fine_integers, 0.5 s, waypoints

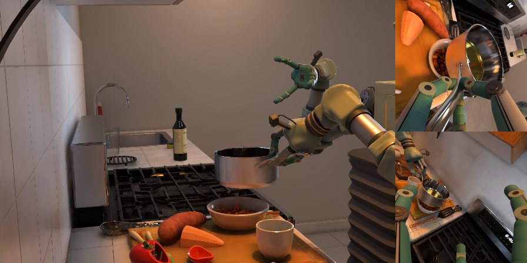R 289 -346 1314, 81 58 -11, 59 -81 9, 142, tips 0 -82 147, 71 41 147, -71 41 147. L 483 31 1141, 41 -68 -61, 25 -56 79, 0, tips 0 4 144, 4 -7 143, -5 -8 144. Camera 896 1125 1386, -20 -97 -15, -98 20 -3
28902,-34605,131393,-19851,-7393,-18247,14210,0,-8180,14669,7068,4079,14675,-7068,4080,14675,48347,3117,114069,21872,5177,3318,0,0,436,14351,365,-691,14325,-545,-836,14398

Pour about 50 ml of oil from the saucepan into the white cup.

28853,-34570,131419,-19852,-7404,-18263,14210,0,-8180,14669,7068,4079,14675,-7068,4079,14675,49230,17354,116271,22558,5179,4172,3143,0,-1795,12691,-2272,1272,11588,2270,1246,11609
